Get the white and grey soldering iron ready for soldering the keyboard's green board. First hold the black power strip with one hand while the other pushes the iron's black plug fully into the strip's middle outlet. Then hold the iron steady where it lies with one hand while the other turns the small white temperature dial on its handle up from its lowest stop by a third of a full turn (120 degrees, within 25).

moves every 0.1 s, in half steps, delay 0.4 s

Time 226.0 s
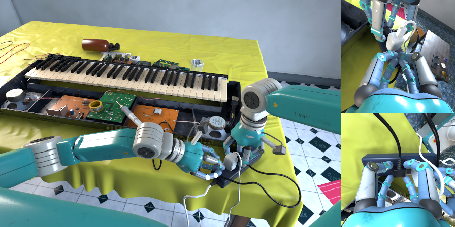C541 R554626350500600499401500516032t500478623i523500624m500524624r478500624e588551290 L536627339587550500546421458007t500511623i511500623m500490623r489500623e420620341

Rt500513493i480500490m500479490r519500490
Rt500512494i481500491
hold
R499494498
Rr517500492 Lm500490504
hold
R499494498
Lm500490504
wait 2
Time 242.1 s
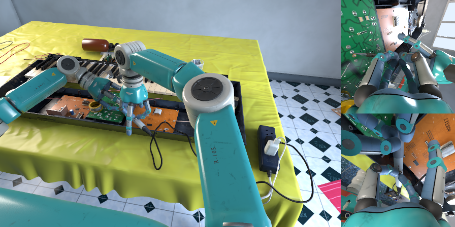C541 R475621383498599489598500480005t500492612i577500621m500510612r425500622e521567333 L462620397584549476553438558008t500511623i510500623m500490623r489500623e375607353

R498498501500574491500 Li506500502
R500498500500576491500
R500498500500576491500
R500500500498576492500
R500500500498574492500
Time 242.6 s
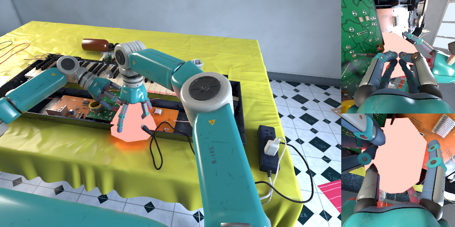C541 R475621384498599490570494429005t500492612i577500621m500510612r425500622e521566333 L462620398584549476553438558008t500511623i510500623m500490623r489500623e375607353

R500498500498570492500e494488496 Le499502498
R502498499500564491500
R502498499499554494500
R500498500499544494500
R499498498500532496500 L500502500
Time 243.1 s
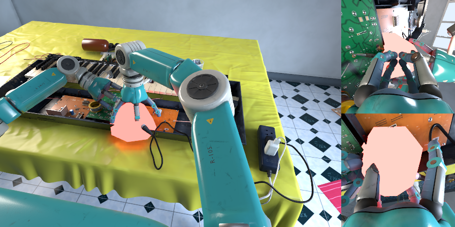C541 R475621384498599489515490402005t500492612i577500621m500510612r425500622e520564332 L462620397584549476553438558008t500511623i510500623m500490623r489500623e375607353

R499498498499520498500 Li505500502m500498502
R502498499499510498500 L499504498
L499504498
Lm500498501
hold
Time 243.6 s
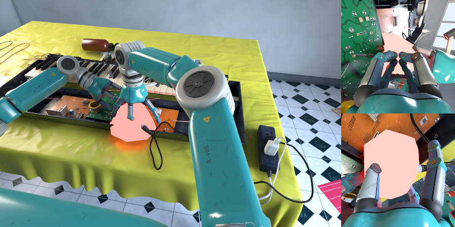C541 R475621384498599489476489404005t500492612i577500621m500509612r425500622e519563332 L462620398584549476553438558007t500511623i511500623m500490623r489500623e375607353

R499498498t500509492i499500500m500486489 Li504500502
Rt500503498m500495497
Rt500499500i501500500m500501500
Rt500498500i501500500m500502500 Lm500498500
Rt500496500m500504500
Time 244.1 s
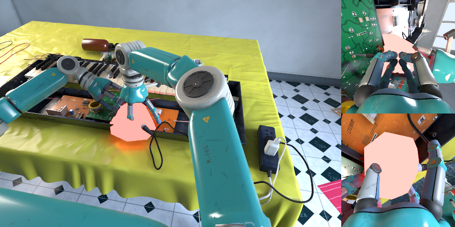C541 R475621384498599489476489404005t500491612i577500621m500509612r425500622e519563332 L462620397584549476553438558007t500511623i511500623m500490624r489500623e375607353

Rt500495500m500505500 L499502498
Rt500495499i509500495r490500495 Li503500501
Rt500497499i510500494r488500494 Lm500497501
Ri510500494r485500492
Ri511500492r488500492
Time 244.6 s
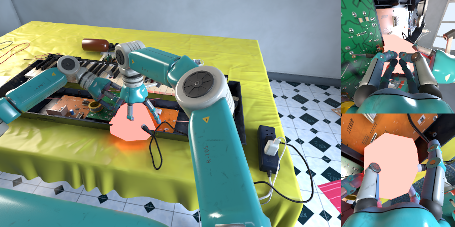C541 R475621384498599489476489404011t500488612i578500621m500512611r425500622e519563332 L462620397584549476553438558007t500511623i511500624m500490623r489500623e375607353

Ri509500493r491500493
Ri507500494r494500495 Li502500501
hold
Rr497500498
Ri502500498r498500498
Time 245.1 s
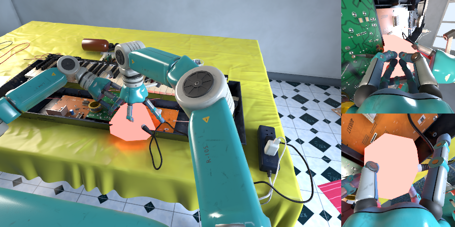C541 R475621384498599489476489404016t500485611i593500611m500515612r407500611e519563332 L462620397583549476553438558007t500511623i511500624m500490623r489500623e375607353

R501494497 L497500499
R504480496r499500499 L489486501i501500500
R512462492i503500497 L477470503
R525448478501500502500 L463458498i499500500m500499500
R542440463504500503500t500496500m500504500 L454458494t500504500i503500500m500497500r496500500
R559440457511500508500t500488500m500513500 L449458492t500512500i511500500m500489500r487500500
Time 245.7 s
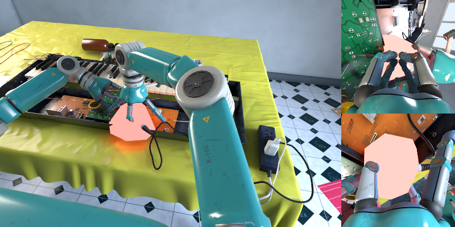C541 R476620384498599489476489404016t500485611i594500610m500515612r406500610e520562332 L461620398583550476554439558009t500511623i512500624m500489623r490500623e374606353

R570444456516500514500t500484501m500517501 L445458494t500520500i520500500m500481500r479500500
R578446454521502519500 L445458494t500517500i518500500
R580450455522500522500 L448460495
R579454456522500522500m500503500 L452462493
R574458460521500519500 L455466496
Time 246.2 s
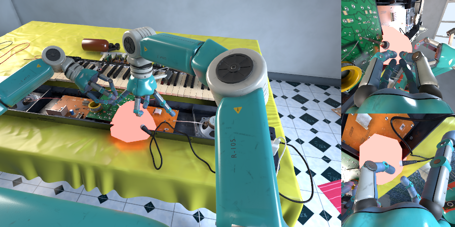C541 R488605375492600497476495403036t500475612i594500610m500524612r405500609e542548325 L449609397583550476553439558028t500521623i520500624m500480624r480500623e365602352

R563462466519500515500 L460470496
R551468472516500514500 L469474496
R529480483509500509500 L482484496
R511492495 L495492498
hold
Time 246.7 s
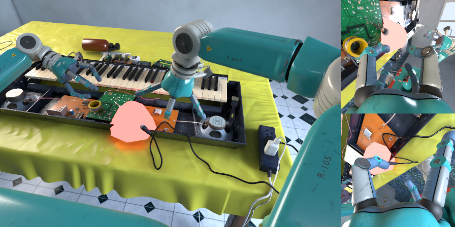C541 R508594364474595518475512404050t500468612i594500610m500531612r405500609e573544304 L436600396583549476553439558049t500532623i532500624m500469624r468500623e357598350

hold
hold
hold
Rt500499501m500502501
Rt500490508m500511508
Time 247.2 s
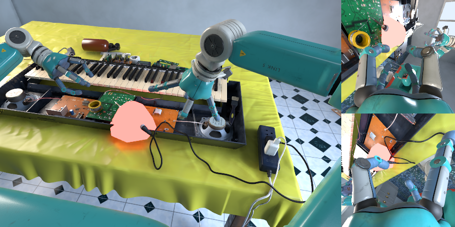C541 R512591363470593522475515404050t500468612i594500610m500531612r405500609e578545299 L434598396583549476553439558050t500532623i532500624m500469624r468500623e355597350

Rt500475512m500526512
Rt500465509m500534509
Rt500474504i502500498m500529504
Rt500482499m500519499
hold
hold
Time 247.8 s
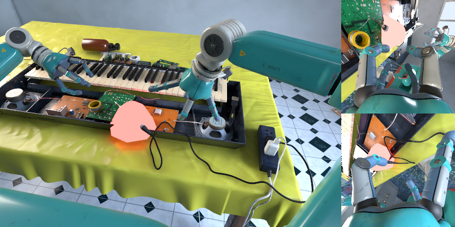C541 R512591363470593522475515404096t500445624i594500610m500554624r405500609e578545300 L434598396583549476553439558050t500532623i532500624m500469624r468500623e355597350

Rm500501500
R502498499499506498500t500510500m500491500r499500499
R505502502496514497500t500513500m500488500
R506506504492522497500m500489500
R510510506492530497500t500508499m500490499e488488504
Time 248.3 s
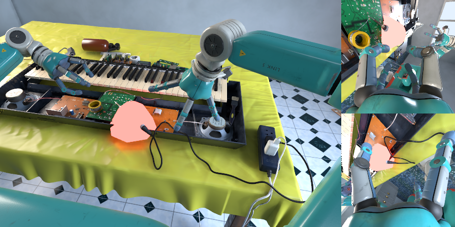C541 R512591363470593522475515404126t500428623i594500611m500573623r405500609e578545300 L434598396583549476553439558050t500532623i532500624m500469624r468500623e355597350

R511510508492532497500t500506500m500489500
R513510507489532496500t500505500m500489500
R513510507489532496500t500505500m500488500
R511510508491532496500t500506500m500488500
R511510508491534496500t500507500m500488500
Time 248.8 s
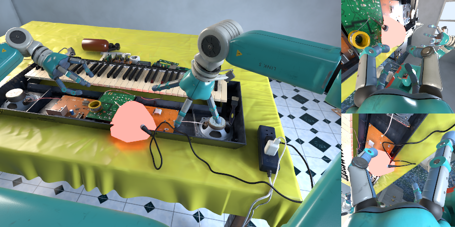C541 R514594364477595522454509412100t500443623i594500611m500556623r405500610e575542300 L434598396583549476553439558050t500532623i532500624m500469624r468500623e355597350

R511510508489534496500t500508500m500488500
R513510507489532496500t500508500m500488500
R513510507492532497500t500508500m500488500
R511510508492532497500t500511500m500488500
R511510508491532496500t500512500m500487500
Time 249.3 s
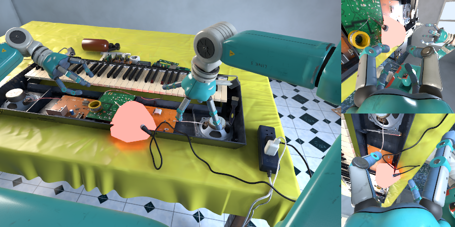C541 R517597367486597518431503428077t500451623i594500611m500541623r405500610e572542304 L434598396583549476553439558050t500532623i532500624m500469624r468500623e355597350

R511510508489532496500t500512500m500492500 L499498498
R513510507489532496500t500512500m500494500
R513510507491532496500t500513500m500496500
R511510508491532496500t500505498i502500498m500491497r499500499
R511510508490532498500t500515492i500500499m500475486r501500501
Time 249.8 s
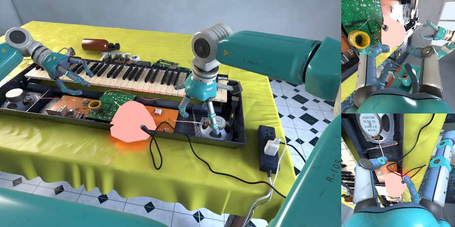C541 R521601369493599512412500452044t500467623i594500611m500524624r405500610e568542307 L434598396583549476553439558050t500532623i532500624m500469624r468500623e355597350

R511510508490532498500t500504499i502500498m500495498r499500499
R513520509491530496500t500513495i501500499m500486492r501500500e483504515
R513538512494524496500t500494504i504500496m500514506r498500498
R513550512497514499500t500495503i502500498m500512505r497500497
R512552510t500493504r498500498
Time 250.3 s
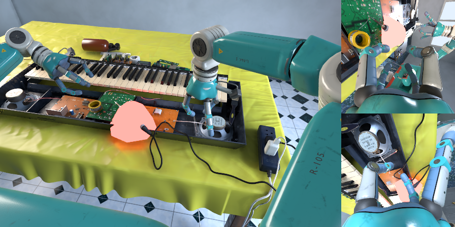C541 R525605372498600503401499484007t500485619i592500612m500505617r406500610e565543311 L434598396583549476553439558050t500532623i532500624m500469624r468500623e355597350

R505538506r498500498
R501516502500500500500i502500498
Rm500501501r498500498
hold
Rr498500498
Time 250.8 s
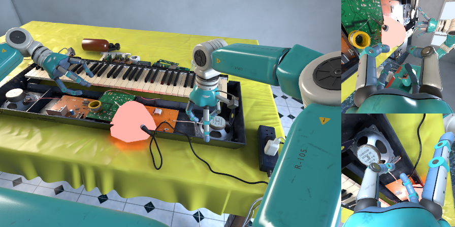C541 R528616375500600499400500496023t500481623i591500613m500517622r407500612e563548315 L434598396583549476553439558050t500532623i532500624m500469624r468500623e355597350

R499506498t500503499i506500495m500497499r495500496
R496522500t500507497i504500496m500491496r497500497
R496536500t500502499i505500495m500496498r495500496
R496540502t500499501i503500497m500502501
R497536499
R496528497
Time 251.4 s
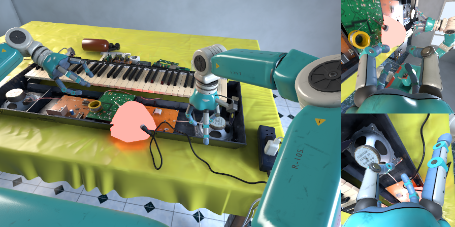C541 R528619375499600499400499496022t500482623i592500612m500518623r408500612e563549316 L434598396583549476553439558050t500532623i532500624m500469624r468500623e355597350

R498518496
hold
hold
hold
R500500500
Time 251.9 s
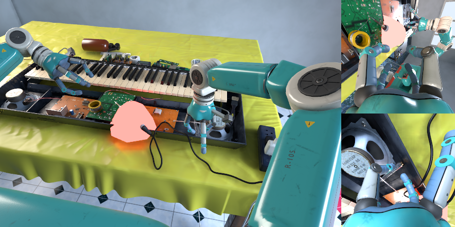C541 R527629376500600499400500496022t500483623i596500609m500517623r405500609e563553318 L434598396583549476553439558050t500532623i532500624m500469624r468500623e355597350

R499504498
R499508498
R499508498
R499508498
R499508498
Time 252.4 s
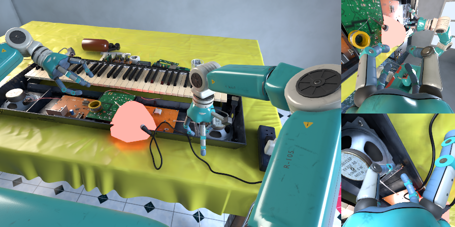C541 R527631376500600499400500496022t500483623i596500609m500518623r404500609e563554318 L434598396583549476553439558050t500532623i532500624m500469624r468500623e355597350

R499508498
R499508498
R499508498
R499496498
R499496498
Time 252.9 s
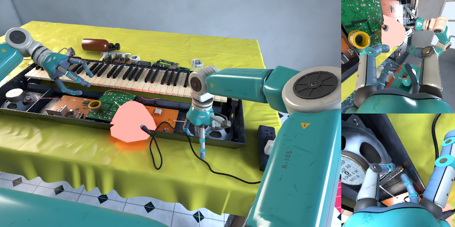C541 R526634376500600499400500496022t500483623i596500609m500518623r404500609e562555319 L434598396583549476553439558050t500532623i532500624m500469624r468500623e355597350

Rt500499500
hold
hold
hold
hold
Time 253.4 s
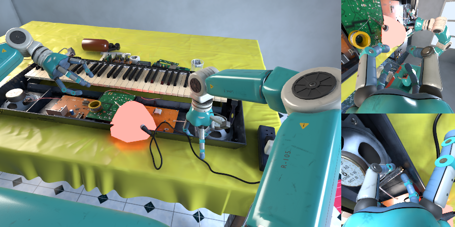C541 R526634376500600499400500496022t500482623i596500609m500518623r404500609e562555319 L434598396583549476553439558050t500532623i532500624m500469624r468500623e355597350

R499498498501500493500
R497498499500500487500
R495498498501500484500
R496500497501500484500
R496500497502500486500
R495500498502500486500
hold
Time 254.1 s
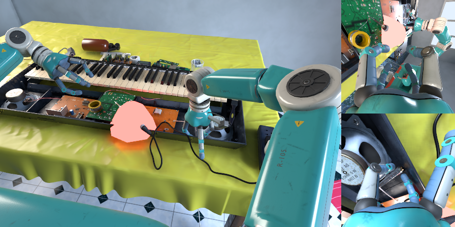C541 R526634376508600499400508497022t500482623i596500609m500518623r404500609e559554321 L434598396583549476553439558050t500532623i532500624m500469624r468500623e355597350

hold
hold
hold
Rt500503500m500496500
Rt500504500m500495500
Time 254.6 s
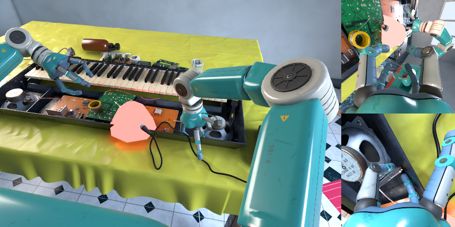C541 R526635375517599500402517497022t500482623i596500609m500518623r404500609e555553322 L434598396583549476553439558050t500532623i532500624m500469624r468500623e355597350

Rt500504500m500495500
Rt500504500m500495500
Rt500504500m500495500
Rt500505500m500495500
Rt500501500m500498499
Rt500504498i499500501m500493496
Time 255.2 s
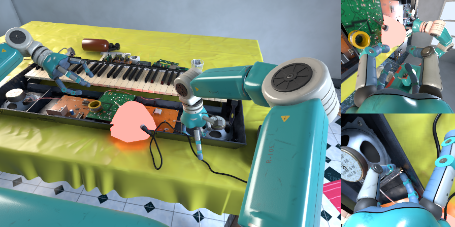C541 R526635376517599500402517497014t500486623i596500609m500513623r404500609e555553322 L434598396583549476553439558050t500532623i532500624m500469624r468500623e355597350

Rt500507496i496500503m500488493r503500502
Rt500508496i495500504m500487493r506500505
Rt500508496i495500504r507500506
Ri495500504r505500504
Ri495500504r504500503
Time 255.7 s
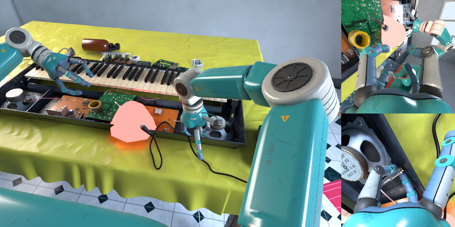C541 R526634376517599500402517497010t500488623i596500609m500511623r405500609e555553322 L434598396583549476553439558050t500532623i532500624m500469624r468500623e355597350

Ri494500504
Ri494500504r503500502
Ri494500504
Ri494500503m500487493
Ri494500503
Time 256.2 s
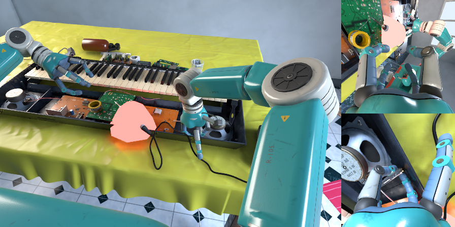C541 R525634376517599500402517497009t500489623i588500615m500511623r412500616e555553322 L434598396583549476553439558050t500532623i532500624m500469624r468500623e355597350

Ri494500503r503500502
hold
Ri495500502
hold
hold
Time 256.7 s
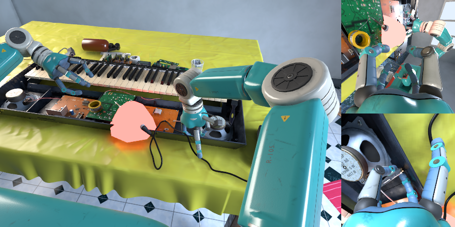C541 R525634375517599500402517497009t500489623i579500620m500511623r413500616e555553322 L434598396583549476553439558050t500532623i532500624m500469624r468500623e355597350

R501492497t500506496m500488494
R501486497t500506497i499500501m500489495
R499482498t500505497i500500501m500490495
R498482496t500505498i501500500
R498482496i502500499r500500499
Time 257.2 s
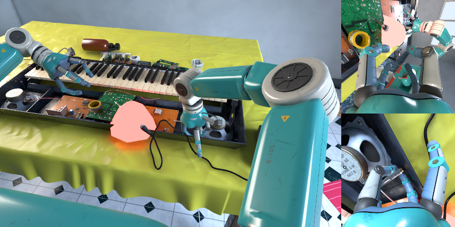C541 R526634375517599500402517497009t500489622i576500621m500511623r415500617e555553322 L434598396583549476553439558050t500532623i532500624m500469624r468500623e355597350

R498482496i502500499r499500499
R498482496r501500500
R499484498r503500502
hold
hold
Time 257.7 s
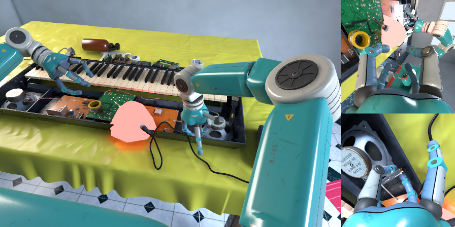C541 R525630375517599500401517497009t500488623i578500621m500511623r416500618e555551321 L434598396583549476553439558050t500532623i532500624m500469624r468500623e355597350

R501496497
hold
hold
R499490494499496498500
R499484489501492497500
R497480486503490496500
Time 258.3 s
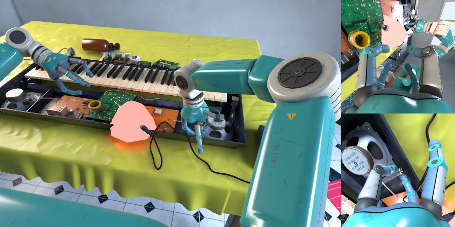C541 R525628375517599500401517497009t500488623i578500621m500511623r419500620e556550320 L434598396583549476553439558050t500532623i532500624m500469624r468500623e355597350

R499478485501488497500
R499478485500490496500
R498480483501492493500
R498480483502492490500
R498482483502492490500
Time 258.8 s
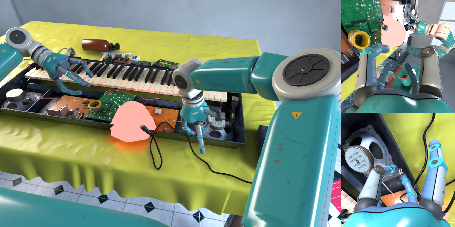C541 R525624372519598502403520488009t500488623i578500621m500511623r419500620e556547318 L434598396583549476553439558050t500532623i532500624m500469624r468500623e355597350

R496484479503492487500
R496486479504490485500
R496492479504490482500
R496496479504490482500
R495498482504490485500
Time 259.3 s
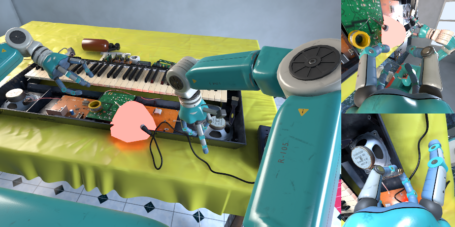C541 R525621368528596505406528482009t500488623i578500621m500511623r419500620e555542316 L434598396583549475553439558050t500532623i532500624m500469624r468500623e355597350

R497498486504492487500
R500498491503496492500
R498498496
hold
hold
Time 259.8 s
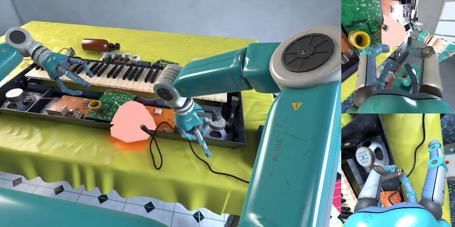C541 R524620363541590512413543475009t500488623i578500621m500511623r419500620e551538316 L434598396583549476553439558050t500532623i532500624m500469624r468500623e355597350

R499498498
R499502498501502497500
R498504496
hold
R501500497500502500500
hold
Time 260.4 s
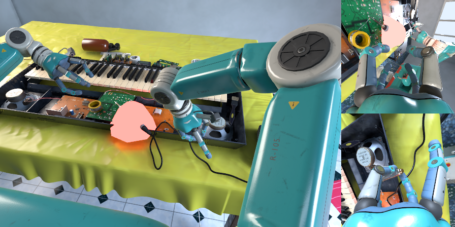C541 R524621363543590512414545475009t500488623i578500621m500511623r419500620e550539317 L434598396583549476553439558050t500532623i532500624m500469624r468500623e355597350

hold
hold
R500496500497504499500
R498496501492508497500
R499498503491512496500
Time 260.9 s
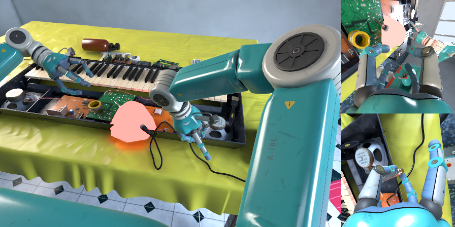C541 R524621363543589512414545477009t500488623i578500621m500511623r419500620e549539317 L434598396583549476553439558050t500532623i532500624m500469624r468500623e355597350

R499498503491512496500
R498498501490512498500
R496498502490512498500
R498498501492512497500
R498498501494510496500
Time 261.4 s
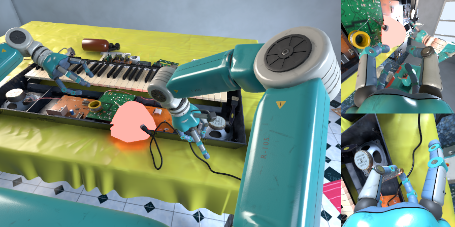C541 R524621363546589501413546481009t500488623i578500621m500511623r419500620e546541319 L434598396583549476553439558050t500532623i532500624m500469624r468500623e355597350

hold
R499496498
R499496498500500500500
hold
Rt500504498m500493497
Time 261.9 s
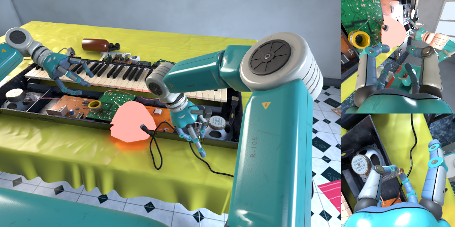C541 R524622364548588492413546485009t500488623i578500621m500511623r419500620e543543322 L434598396583549476553439558050t500532623i532500624m500469624r468500623e355597350

Rt500501499m500498499
Rt500499500m500501500
Rt500498500m500502500
Rt500497500m500503500
Rt500496500m500504500
Rt500497500i504500498m500505500r496500498
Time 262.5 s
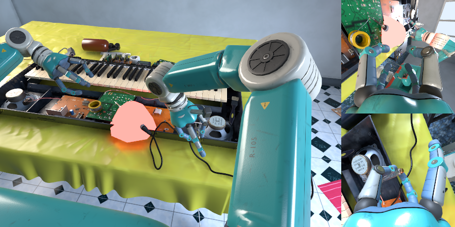C541 R524622364548588492413546485011t500487623i578500621m500512624r419500620e543543322 L434598396583549476553439558050t500532623i532500624m500469624r468500623e355597350

Ri511500494r491500494
Ri511500493r489500492
Ri510500493m500501500
Rr493500494
Ri505500496r495500496
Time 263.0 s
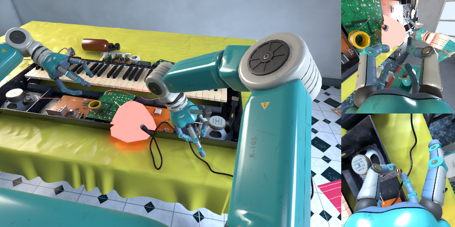C541 R524622364548588492413546485020t500483623i582500619m500516623r415500617e543543322 L434598396583549476553439558050t500532623i532500624m500469624r468500623e355597350

hold
hold
Rr496500497
Ri503500497
Ri503500497
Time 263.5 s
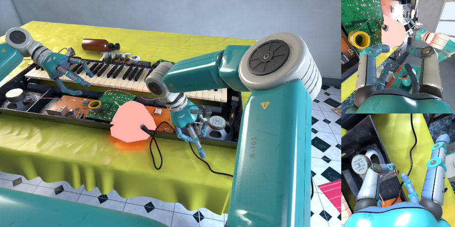C541 R524622364548588492413546485021t500483623i589500614m500517624r410500614e543543322 L434598396583549476553439558050t500532623i532500624m500469624r468500623e355597350

Rr497500497
Ri503500498r497500497
hold
Ri504500497
Ri504500496
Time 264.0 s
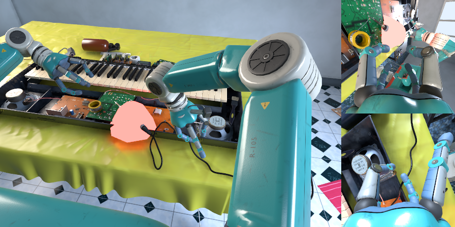C541 R524622364548588492413546485021t500483623i591500613m500517624r406500611e543543322 L434598396583549476553439558050t500532623i532500624m500469624r468500623e355597350

R499496498t500498500m500501500
R500486496
R500472496i503500497
R502470499500504509500
R506476504501508520500i503500497
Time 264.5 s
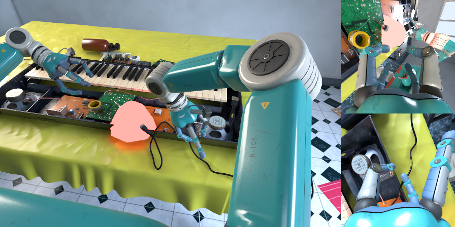C541 R524622364548588492413546485022t500483623i594500611m500517624r404500608e543543322 L434598396583549476553439558050t500532623i532500624m500469624r468500623e355597350

R511484508503510528500
R511492512503512532500
R512496514503514532500
R512496514503514532500i505500495
R511496512503512532500e541512484
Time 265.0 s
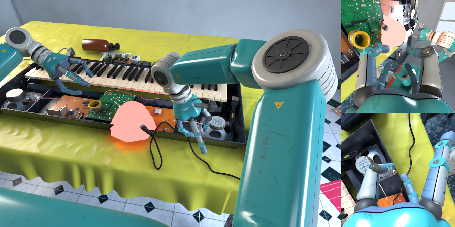C541 R525616364536593491407535490024t500481623i593500612m500518624r404500608e550542319 L434598396583549476553439558050t500532623i532500624m500469624r468500623e355597350

R509496513503512532500
R509500513504514534500i503500497
R508506512503514532500i503500497
R507510510501514533500
R507510510501514533500
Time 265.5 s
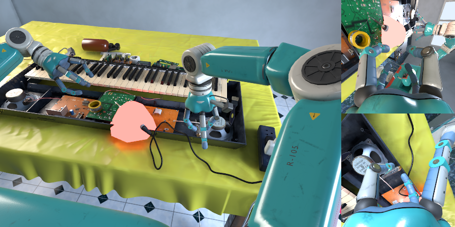C541 R527616369501600491400501504024t500481623i593500611m500518624r404500608e562545315 L434598396583549476553439558050t500532623i532500624m500469624r468500623e355597350

R507510510501514533500
R505510509501514533500
R505512509502514530500
R502514508503512528500
R495520503501508520500
